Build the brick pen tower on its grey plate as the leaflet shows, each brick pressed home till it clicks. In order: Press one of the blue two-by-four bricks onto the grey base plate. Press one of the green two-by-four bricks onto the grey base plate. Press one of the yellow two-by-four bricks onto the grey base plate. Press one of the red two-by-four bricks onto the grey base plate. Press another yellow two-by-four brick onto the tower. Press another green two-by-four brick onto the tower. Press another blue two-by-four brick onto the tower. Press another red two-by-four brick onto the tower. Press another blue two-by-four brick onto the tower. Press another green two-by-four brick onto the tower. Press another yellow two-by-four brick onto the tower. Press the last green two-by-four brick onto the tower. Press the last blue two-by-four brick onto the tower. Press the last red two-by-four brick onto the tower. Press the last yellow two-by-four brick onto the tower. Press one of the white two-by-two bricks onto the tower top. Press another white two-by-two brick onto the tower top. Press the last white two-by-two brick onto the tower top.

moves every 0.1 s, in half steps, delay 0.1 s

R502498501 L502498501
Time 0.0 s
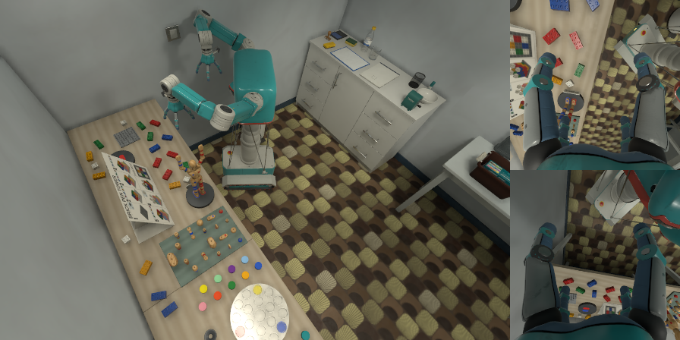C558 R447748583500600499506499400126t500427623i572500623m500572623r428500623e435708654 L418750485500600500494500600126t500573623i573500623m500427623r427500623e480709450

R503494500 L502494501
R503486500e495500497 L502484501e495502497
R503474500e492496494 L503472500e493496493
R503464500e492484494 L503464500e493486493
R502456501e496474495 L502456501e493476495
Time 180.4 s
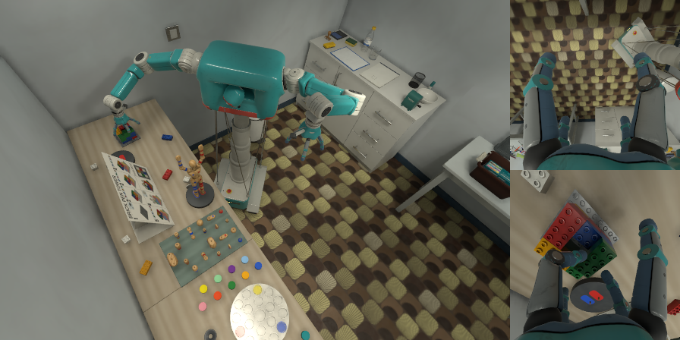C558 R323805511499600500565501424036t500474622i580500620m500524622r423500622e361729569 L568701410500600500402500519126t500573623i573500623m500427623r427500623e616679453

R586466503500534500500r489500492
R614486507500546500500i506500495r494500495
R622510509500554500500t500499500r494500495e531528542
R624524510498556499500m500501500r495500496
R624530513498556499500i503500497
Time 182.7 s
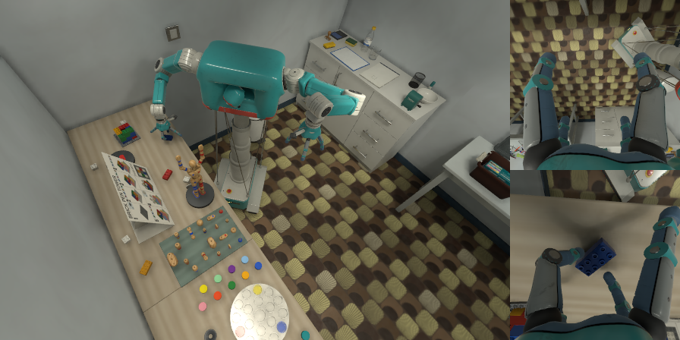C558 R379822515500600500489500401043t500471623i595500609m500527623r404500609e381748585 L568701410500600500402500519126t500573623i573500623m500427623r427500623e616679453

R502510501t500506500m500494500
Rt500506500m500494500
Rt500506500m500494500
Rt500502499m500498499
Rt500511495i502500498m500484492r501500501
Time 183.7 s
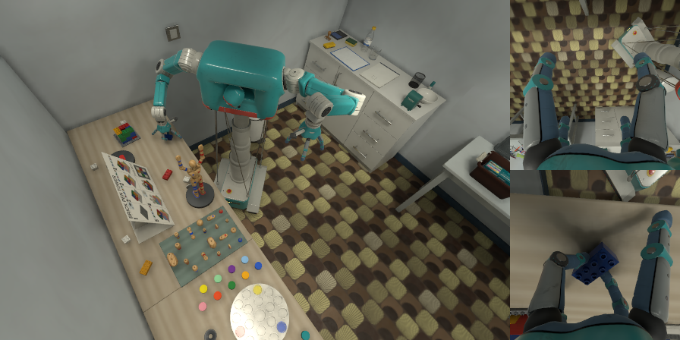C558 R379824515500600500489500401025t500481622i590500614m500519623r409500613e382749584 L568701410500600500402500519126t500573623i573500623m500427623r427500623e616679453

R469424504500510500500t500524486r505500504
R439420506500518500500
R413432508501528498500i495500503
R399448510501534498500
R389460513500540500500i494500503
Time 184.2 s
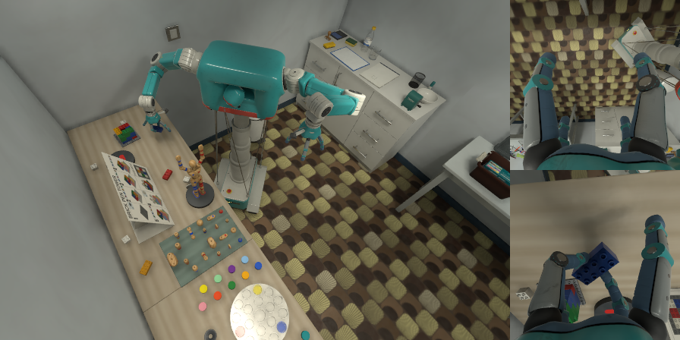C558 R365805516500600500473500404025t500481622i584500618m500519623r415500617e377740587 L568701410500600500402500519126t500573623i573500623m500427623r427500623e616679453

R389466515502542501500
R388470514502544501500
R388474514500544500500i496500502
R387486516499542502500
R393498518499538502500
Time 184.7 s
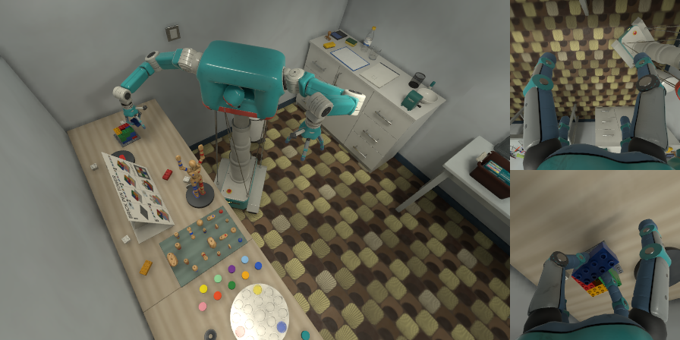C558 R334797520501600500437501422025t500481622i577500621m500519623r415500617e371736583 L568701410500600500402500519126t500573623i573500623m500427623r427500623e616679453

R416514513500528500500
R444524510502516501500
R475518506502508501500
R493506502
hold
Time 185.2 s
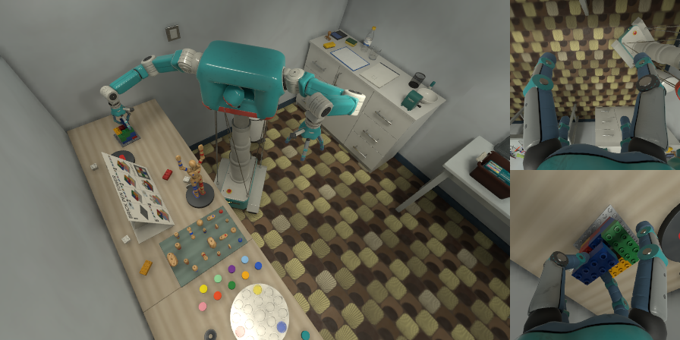C558 R318801523501600500423501436025t500481622i575500622m500519623r415500617e367738575 L568701410500600500402500519126t500573623i573500623m500427623r427500623e616679453

hold
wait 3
R503516502499498502500
R503532502498498503500
R504530501
R503520500
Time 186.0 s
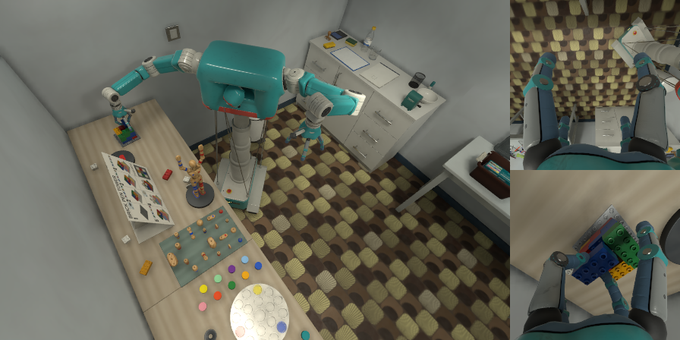C558 R318805523500600499424499435025t500481622i575500622m500519623r415500617e368739575 L568701410500600500402500519126t500573623i573500623m500427623r427500623e616679453

R501512498
R500508500
hold
hold
hold
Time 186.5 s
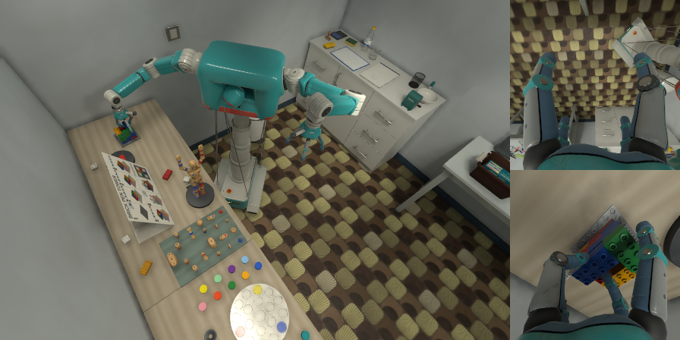C558 R318809523499600499424499435025t500481622i575500622m500519623r415500617e369741574 L568701410500600500402500519126t500573623i573500623m500427623r427500623e616679453

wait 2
R502512501
R502520501
R502524501
R500528503
R500526503
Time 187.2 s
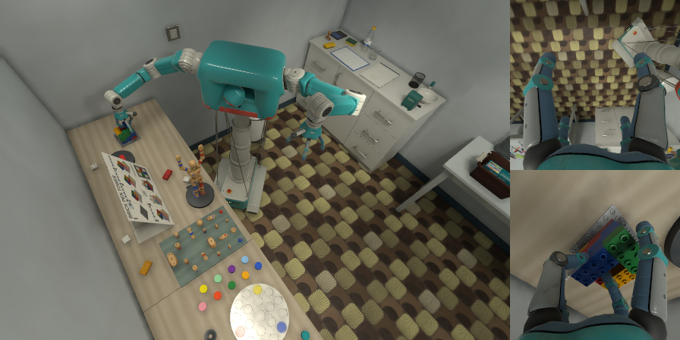C558 R318810523499600499424498435025t500480622i575500622m500518622r415500617e369742573 L569701410500600500402500519126t500573623i573500623m500427623r427500623e616679453

Rt500525485m500467477
hold
hold
R500514503t500514494m500481491
R500508503t500500501m500499500
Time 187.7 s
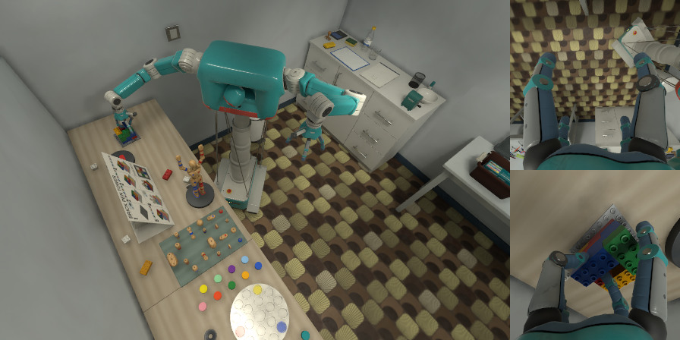C558 R318810523499600499424498435025t500480622i575500622m500518621r415500617e369742573 L569702410500600500402500519126t500573623i573500623m500427623r427500623e616679453

R500502503t500498500m500501500
R503494502t500497500m500502500
R503476502m500502500
R500460503
R499470502
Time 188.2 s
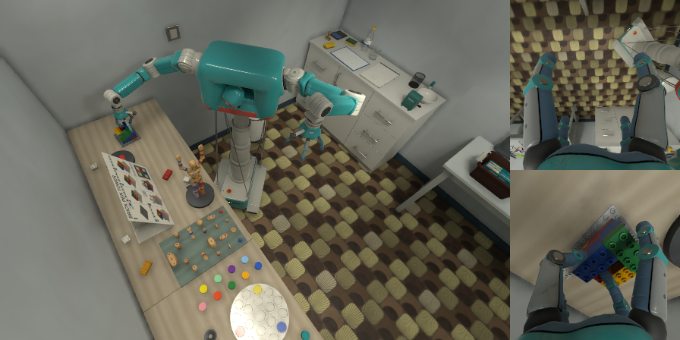C558 R319807523499600499424499435031t500476623i575500622m500521622r415500617e369741574 L568701410500600500402500519126t500573623i573500623m500427623r427500623e616680453

Ri509500495m500502500r495500496
R500498500t500499500i512500494m500503501r494500496
Ri512500493m500504501r494500495
Rt500503500i515500489m500498501r492500493
R500498503t500504501
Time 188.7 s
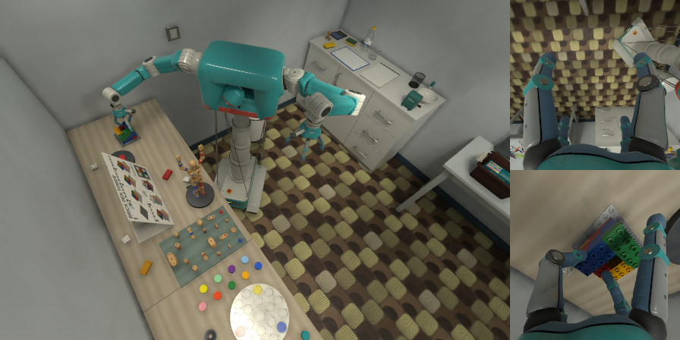C558 R318805523499600499424499435035t500475623i587500616m500524623r410500614e368739575 L568701410500600500402500519126t500573623i573500623m500427623r427500623e616679453

R502500504501500498500
Rt500504500m500495500
Rt500505500
Rt500505500m500495500
R500500500t500505500m500495500
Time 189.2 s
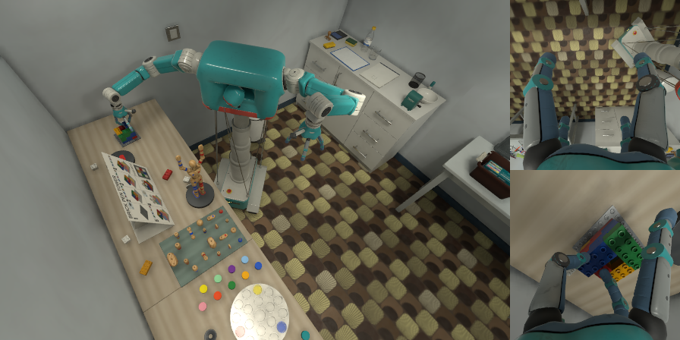C558 R319805523500600500424500435023t500482623i593500611m500518623r404500609e368739575 L568701410500600500402500519126t500573623i573500623m500427623r427500623e616679453

R500506500t500505500m500495500
R500512503t500505500m500495500
R500516503t500505500m500495500
R500520503t500505500m500496500
R502528501t500506500m500501500
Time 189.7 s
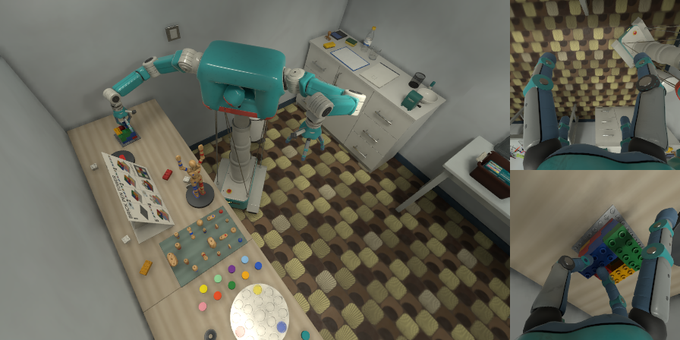C558 R319806523499600499424499435011t500488624i593500611m500513623r404500608e369740575 L569701410500600500402500519126t500573623i573500623m500427623r427500623e616679453

R500534503
Rt500505500
Rt500505500
Rt500505500m500499500
Rt500504498m500492497
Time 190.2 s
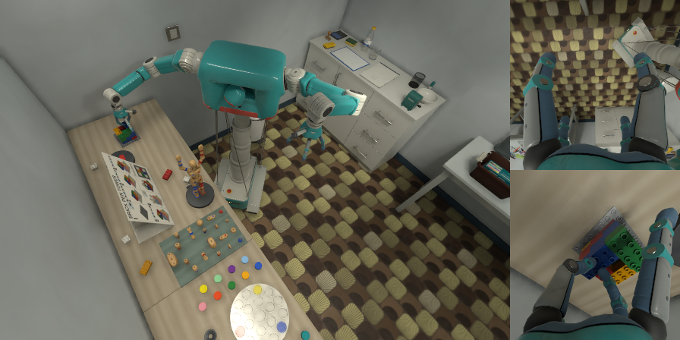C558 R319806523499600500424499435009t500493623i593500611m500516623r404500608e368740574 L569702410500600500402500519126t500573623i573500623m500427623r427500623e616679453

Rt500513491i501500500m500478488r502500502
R499530502t500516487m500472482r503500503
R500512500t500507493m500483489r502500502
R502490501t500488500i502500498m500502498r499500500
R502476501t500476501i503500498m500517501r498500498
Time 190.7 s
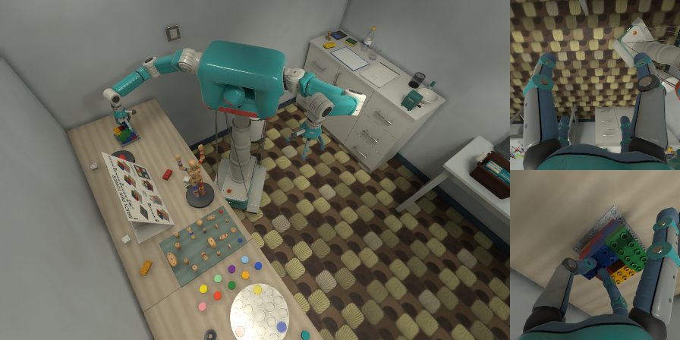C558 R319806523500600500424500435008t500493622i593500611m500514622r406500610e369740574 L568702410500600500402500519126t500573623i573500623m500427623r427500623e616680453

R502464501t500476502m500521502
R503462502t500481501r499500499
R502460497t500492500m500509501r498500498
R512458484500504500500i501500499r498500498
R529458466500510500500r497500497
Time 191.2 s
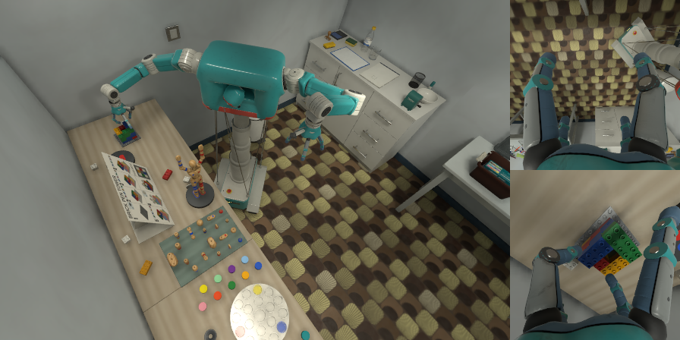C558 R319797522500600500424500435053t500467623i595500610m500533623r406500611e368736577 L568701410500600500402500519126t500573623i573500623m500427623r427500623e616679453

R550472442500520500500
R566490422500528500500r497500497
R573502412500530500500
R575508414500530500500r497500497
R576510415500532500500
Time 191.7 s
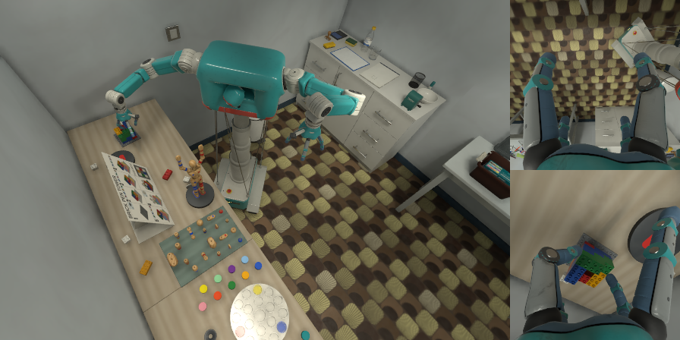C558 R335793504499600500412499453053t500467623i595500610m500533623r407500612e367740571 L568701410500600500402500519126t500573623i573500623m500427623r427500623e616679453

R576512418500534500500
R576514418498534499500
R578514419498532499500
R580514420498532499500
R580514420498532499500e512528426
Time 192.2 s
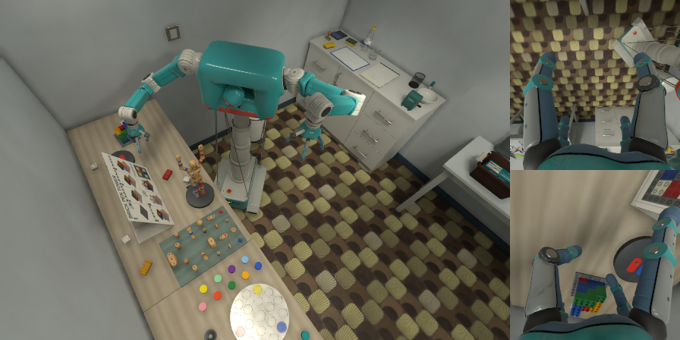C558 R356798481499600500402499482053t500467623i595500610m500533623r407500612e369752554 L568701410500600500402500519126t500573623i573500623m500427623r427500623e616679453

R578516422501532498500e516526424
R577518423500532500500e530534422
R580520423500532500500
R582524424498532499500
R579532427498530499500
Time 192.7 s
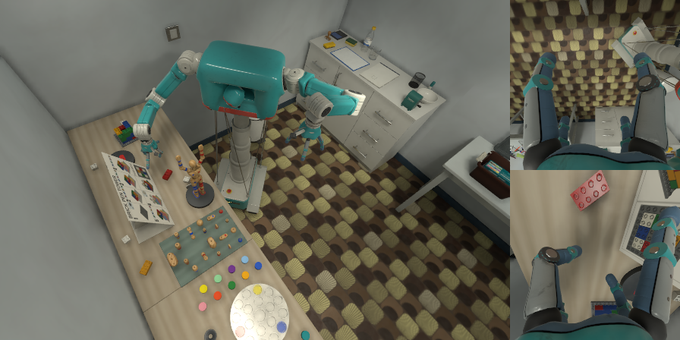C558 R378803459500600501401500513053t500467623i595500610m500533623r407500612e376761532 L568701410500600500402500519126t500573623i573500623m500427623r427500623e616680453

R573540432499526502500
R556538450499520502500
R537532468500514500500
R515518487
R504506498
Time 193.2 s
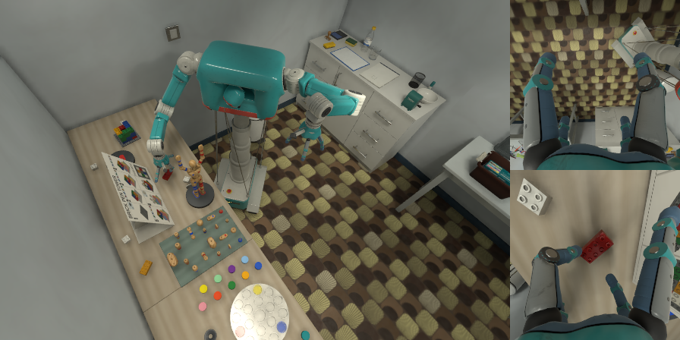C558 R393814445500600501405500532053t500467623i595500610m500533623r407500612e389767517 L568701410500600500402500519126t500573623i573500623m500427623r427500623e616680453

hold
hold
hold
R498524499t500505500m500495500
R498548496
R500550497m500495500
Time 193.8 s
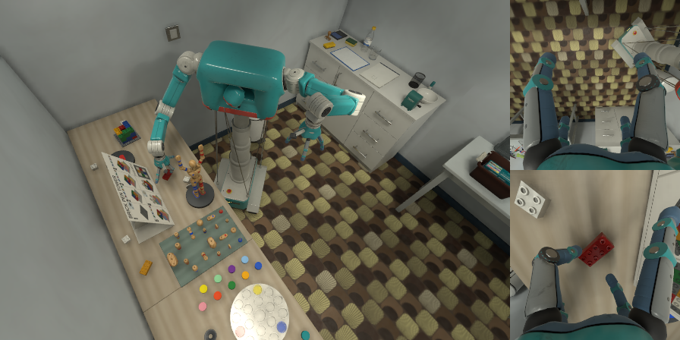C558 R393816444500600500405500532052t500467623i595500610m500533623r407500612e390768517 L568701410500600500402500519126t500573623i573500623m500427623r427500623e616680453

R500538500497500500500t500505500m500495500
R500522500t500505500m500495500
R502510501m500495500
Rt500505500m500495500
Rt500505500m500495500
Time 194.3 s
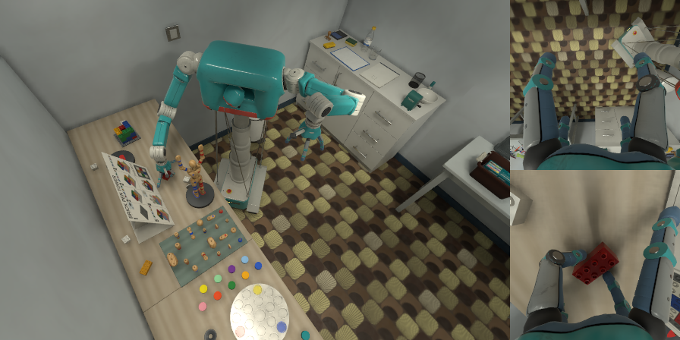C558 R393826444500600500405500532036t500475623i595500610m500525623r407500612e392769517 L568701410500600500402500519126t500573623i573500623m500427623r427500623e616680453

Rm500495500
Rt500505500m500494500
Rt500505498i501500499m500492497
Rt500514492i499500501m500478488r499500499
R499494502t500523486i496500503m500467477r501500501
R499476502t500525484i494500505m500465474r504500503
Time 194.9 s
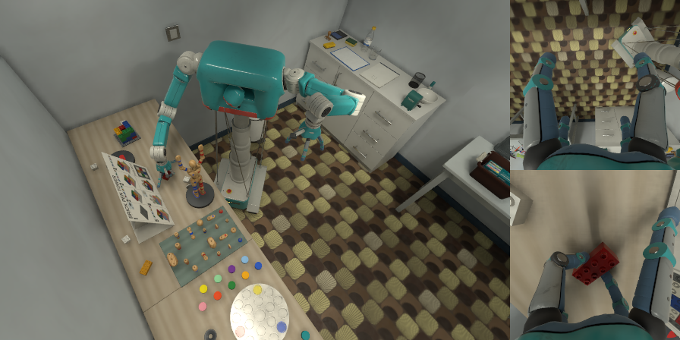C558 R393826444500600500405500532026t500480623i594500610m500520623r408500612e392770517 L568701410500600500402500519126t500573623i573500623m500427623r427500623e616680453

R498456503i494500505r505500503
R486432515500502500500i495500504m500466476r505500503e473488512
R468418531500504500500i495500503r506500504
R444426553498508499500i496500503r506500503
R425442571498510499500
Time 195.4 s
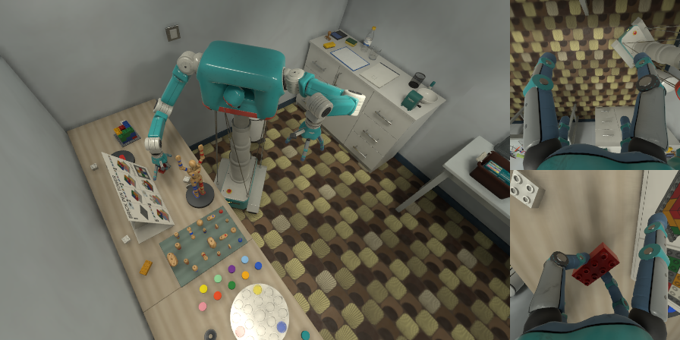C558 R388810448500600499406500534025t500481622i586500617m500519622r415500617e387767520 L568701410500600500402500519126t500573623i573500623m500427623r427500623e616680453

R415458581500512500500i496500502r506500503e450474575
R413468579503514500500i499500501r506500503e444460576
R417476575501514498500e455462571
R422480568500514500500i498500501
R420482567500516500500i499500500
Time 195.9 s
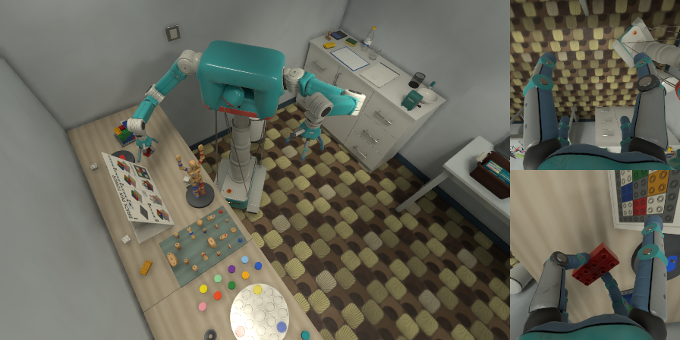C558 R365801469500600499411501545025t500481622i584500618m500519622r423500621e374760539 L568701410500600500402500519126t500573623i573500623m500427623r427500623e616679453

R418484570500516500500
R411486573502516501500i498500501
R403486577502518501500i496500502
R402486578501518498500
R404488578500518500500
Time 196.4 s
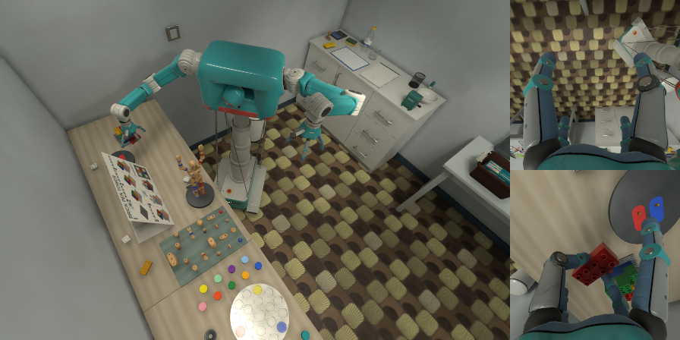C558 R341797489500600499419501559025t500481622i580500620m500519622r424500621e370753554 L568701410500600500402500519126t500573623i573500623m500427623r427500623e616679453

R404492578502518501500i497500501
R405496581502518501500
R405504581502518501500i497500501
R412516578502518501500
R432524561499514502500
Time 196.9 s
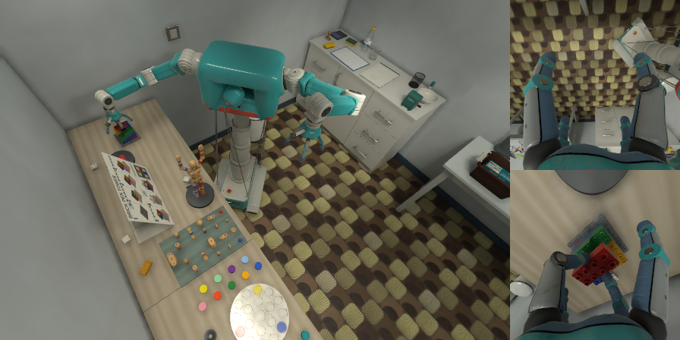C558 R315797510500600500430500572025t500481622i576500621m500519622r424500621e367745562 L568701410500600500402500519126t500573623i573500623m500427623r427500623e616679453

R457526543499510502500
R478516521
R492504507
hold
R502498501
hold
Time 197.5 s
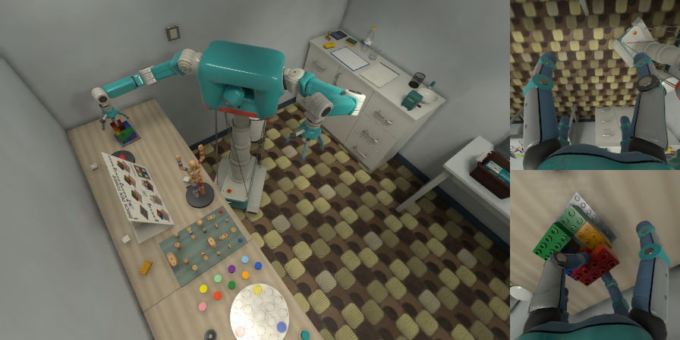C558 R306802518500600499435501576025t500481622i576500622m500519622r424500621e366744561 L568701410500600500402500519126t500573623i573500623m500427623r427500623e616679453

hold
hold
R502516501
R503534500
R503532500
R502518501
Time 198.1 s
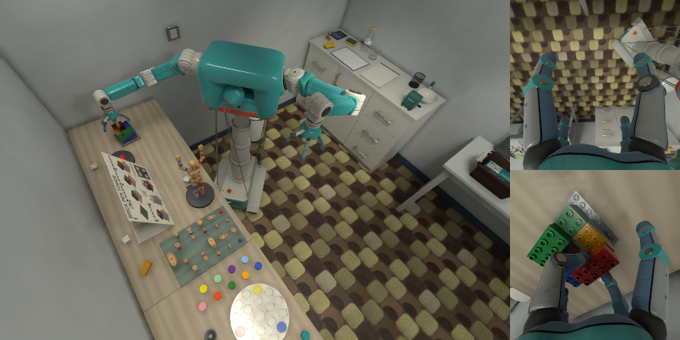C558 R307807518500600499435500576025t500481622i576500622m500519622r424500621e366746560 L568701410500600500402500519126t500573623i573500623m500427623r427500623e616679453

R502510501
R502508501
hold
hold
R499504502
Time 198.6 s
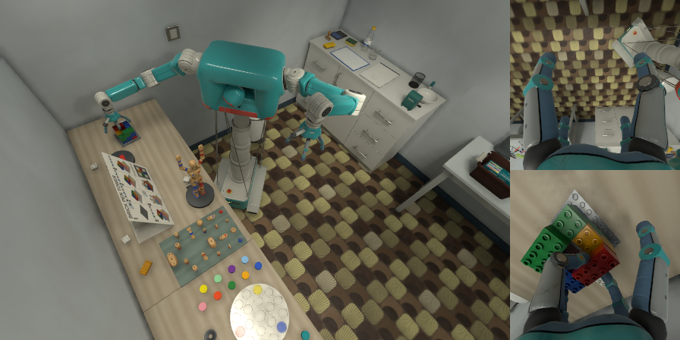C558 R307809518499600499435500576025t500481622i576500622m500519622r424500621e367747559 L568701410500600500402500519126t500573623i573500623m500427623r427500623e616679453

hold
hold
hold
R502498501
R502494501
R499494502
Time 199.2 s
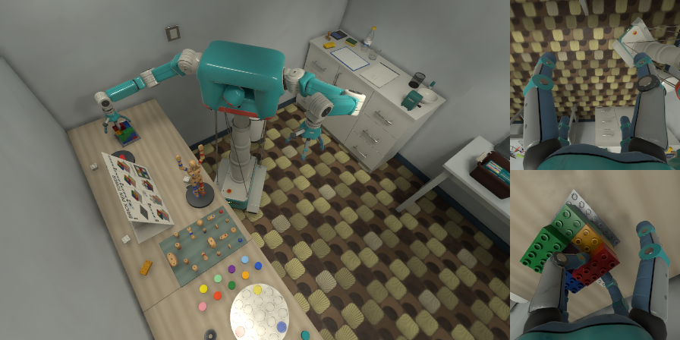C558 R307809518500600499435500576025t500481622i576500622m500519622r424500621e367747559 L568701410500600500402500519126t500573623i573500623m500427623r427500623e616679453

R499496502498500499500
R499500502
R499504502
R500504500
R502504501
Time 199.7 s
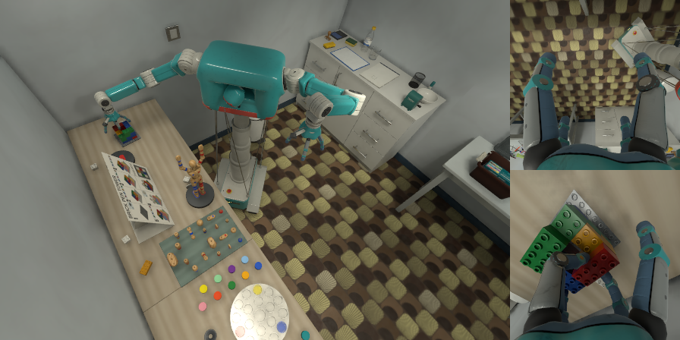C558 R307809518500600499435501576025t500481622i576500622m500519622r424500621e367747559 L568701410500600500402500519126t500573623i573500623m500427623r427500623e616679453

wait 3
R502514501
R502522501
R502526501
R500530503
hold
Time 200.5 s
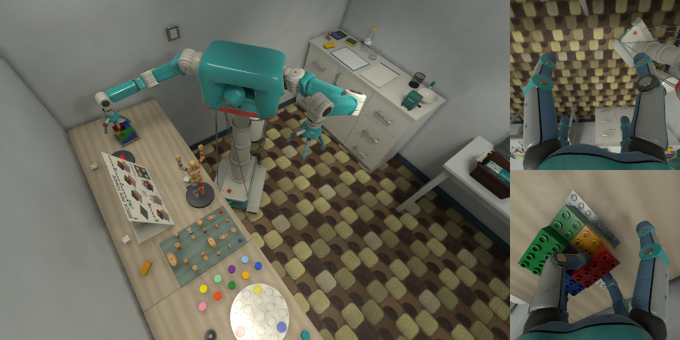C558 R307810518500600498435501576025t500482621i576500622m500520622r424500621e367747558 L569702410500600500402500519126t500573623i573500623m500427623r427500623e616679453

hold
hold
R502516501t500513494m500481491
R502508501t500501500m500499500
R500500503t500498500m500501500
R500494503t500497500m500502500
